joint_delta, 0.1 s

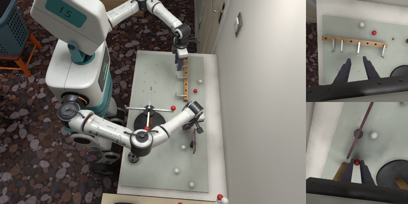R joints 89 22 -103 68 -80 74 -62, 559 -118 51, -3 11 -99, -96 -27 0, 23. L joints 101 43 -99 92 -82 88 -117, 500 223 158, 0 -1 -100, 25 -97 1, 44. Torso joints 377. Base. Camera 414 -648 1235, -4 50 -87, 100 6 0

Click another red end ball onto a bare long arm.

R543502525498524567406477 B500500500
